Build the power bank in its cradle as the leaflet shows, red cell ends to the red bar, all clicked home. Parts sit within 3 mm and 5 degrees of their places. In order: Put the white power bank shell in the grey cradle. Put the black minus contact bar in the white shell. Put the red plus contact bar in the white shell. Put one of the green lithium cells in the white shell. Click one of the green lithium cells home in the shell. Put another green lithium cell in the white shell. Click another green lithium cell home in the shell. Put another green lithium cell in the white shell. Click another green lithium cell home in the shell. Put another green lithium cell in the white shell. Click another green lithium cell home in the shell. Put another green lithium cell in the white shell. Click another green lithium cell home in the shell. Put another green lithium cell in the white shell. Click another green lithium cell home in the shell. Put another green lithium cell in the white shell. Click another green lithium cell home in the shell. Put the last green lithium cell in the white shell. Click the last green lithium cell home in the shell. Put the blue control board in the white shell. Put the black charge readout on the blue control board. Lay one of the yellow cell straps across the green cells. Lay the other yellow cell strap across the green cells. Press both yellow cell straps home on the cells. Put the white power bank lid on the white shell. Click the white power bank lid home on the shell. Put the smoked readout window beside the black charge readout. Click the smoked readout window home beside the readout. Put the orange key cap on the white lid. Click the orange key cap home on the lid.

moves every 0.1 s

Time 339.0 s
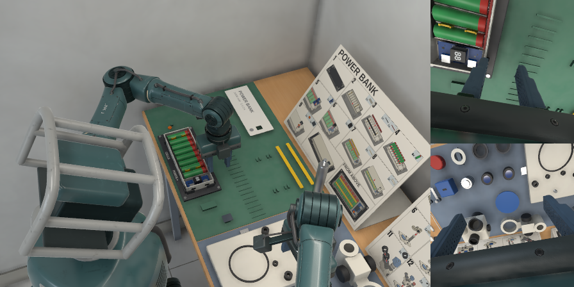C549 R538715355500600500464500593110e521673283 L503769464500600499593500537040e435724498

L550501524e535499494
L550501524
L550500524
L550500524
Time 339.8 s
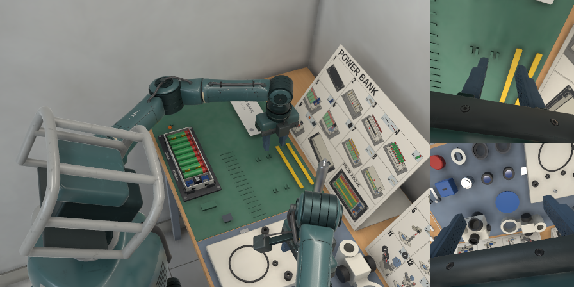C549 R538715355500600500464500593110e521674283 L542769483499600499593501537040e466724487

L520500510
L510500506
hold
L500500500501500500500
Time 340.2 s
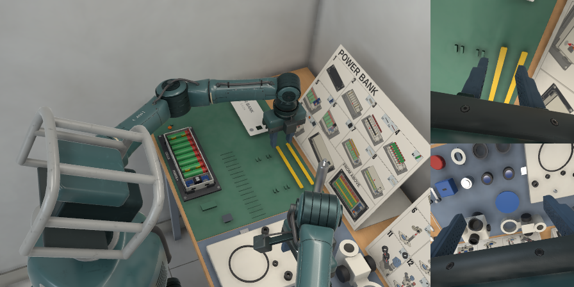C549 R538715355500600500464500593110e521674283 L546769485500600500593500537040e471723484

L500500500
hold
L500500499500500500480
L502502493
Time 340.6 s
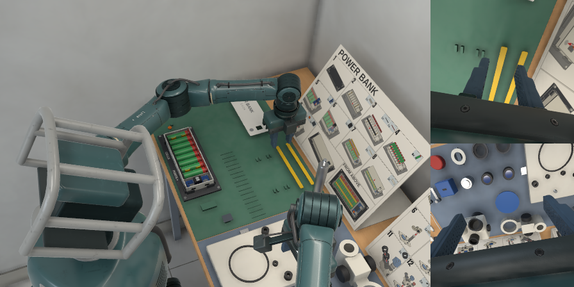C549 R538715355500600500464500593110e521674283 L546769484500600500593500537033e471723484

L505505486e503499497
L509509478
L510511473
L510513473
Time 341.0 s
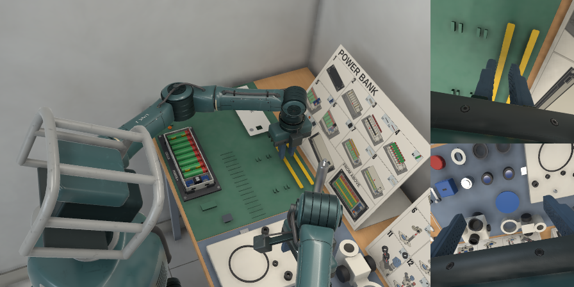C549 R538715355500600500464500593110e521674283 L549773475500600500593500537020e474724482

L508512478
L505511486
L502510493
L501507498
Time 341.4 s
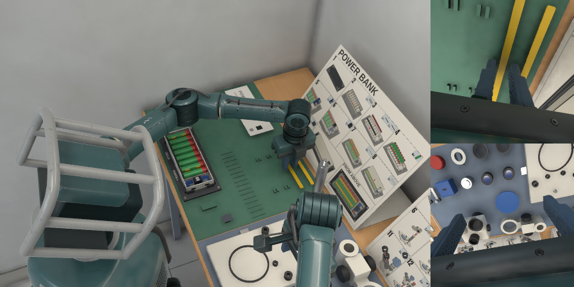C549 R538715355500600500464500593110e521674283 L551778469500600500593500537020e477726479

L501504500
hold
hold
L499500500500501500480
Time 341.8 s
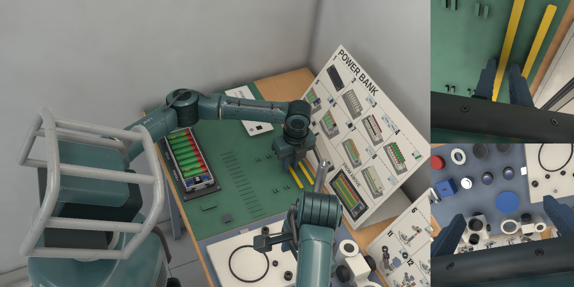C549 R538715355500600500464500593110e521674283 L551778469500600500593500537020e477727479

hold
hold
hold
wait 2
L500498500
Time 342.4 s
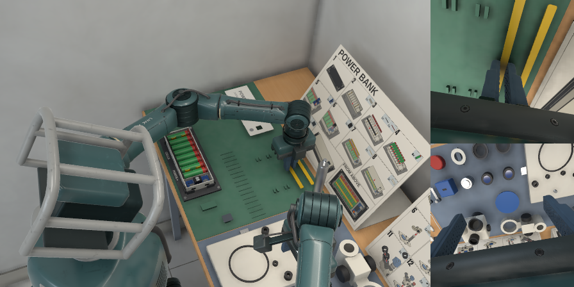C549 R538715355500600500464500593110e521674283 L551778469500600500593500536009e477727479

L500491500
L497482501
L484479502
L469480503
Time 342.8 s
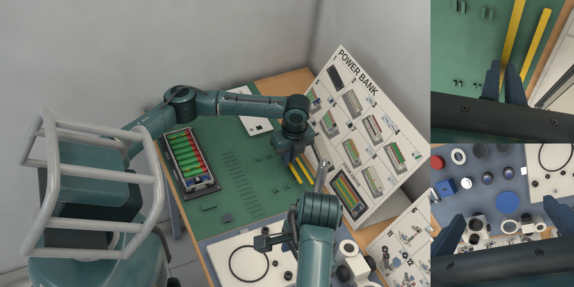C549 R538715355500600500464500593110e521674283 L549772470500600500593500536009e475725481

L457487505e461494527
L450492506
L446496506
L445498506
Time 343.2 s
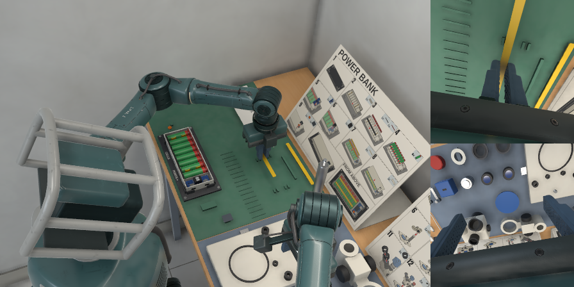C549 R538715355500600500464500593110e521674283 L529768472501600501593499536009e457723492

L445500506
L445501506
L445501506
L445501506
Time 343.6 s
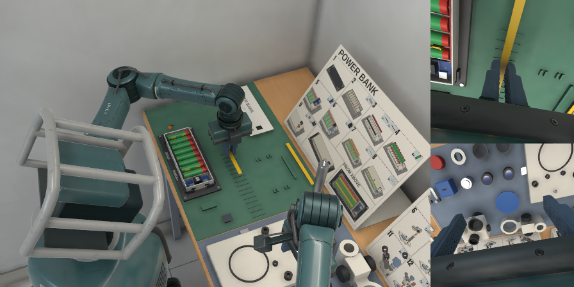C549 R538715355500600500464500593110e521674283 L505768475500600501593499536009e435723498

L445502507
L446502506
L450502505
L456502505
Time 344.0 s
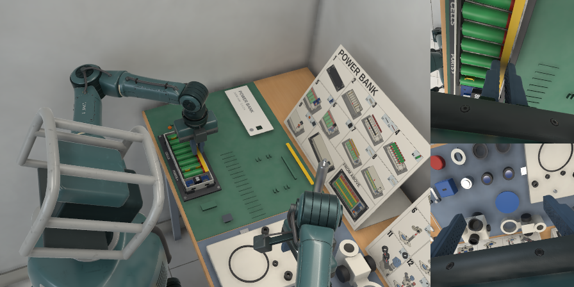C549 R538715355500600500464500593110e521674283 L483769477500600501593499536009e411721497

L467501504499499500500
L478501503
L490501501
hold
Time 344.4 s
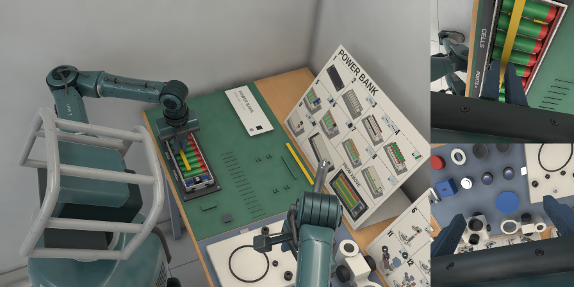C549 R538715355500600500464500593110e521674283 L472769478501600500593500537009e399719494

L500500500
hold
hold
L500503500
L500506500500501500500
